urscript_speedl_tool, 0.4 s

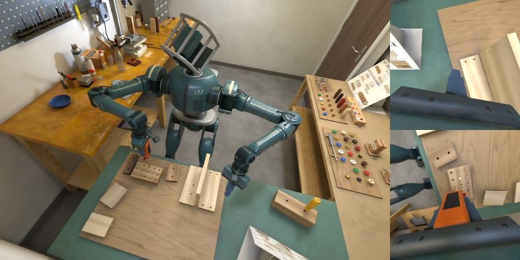R -205 767 555, 0 100 0, -25 0 -97, 42. L 191 825 371, -25 89 -39, -74 9 67, 0. Base. Camera 978, 4 74 67, 100 -5 0

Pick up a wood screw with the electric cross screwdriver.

speedl(in_tool([-0.001, 0.000, 0.016, 0.01, -0.01, 0.00]), a=5) # right
rq_move(181) # right
speedl(in_tool([0.000, 0.000, 0.000, 0.00, 0.00, 0.00]), a=5) # left
rq_move(255) # left
set_base([0.000, 0.000, 0.000])
